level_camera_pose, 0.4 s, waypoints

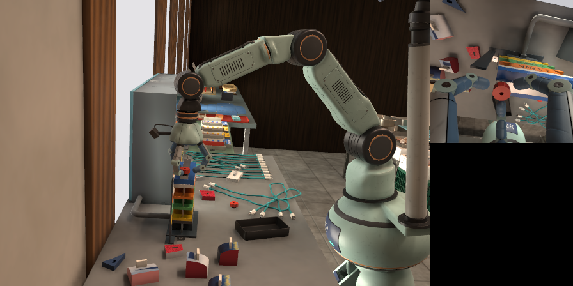R -62 380 1123, 1 100 -1, 34 1 94, 44, tips 0 -30 132, 26 15 132, -26 15 133. Base. Camera 577, 2 25 97, 100 -7 0
R485595531501600499534501594044t500500500i500500500m500500500 B500500500

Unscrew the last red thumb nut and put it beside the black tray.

R485595531501600499577500564020t500514500i490494500m510494500
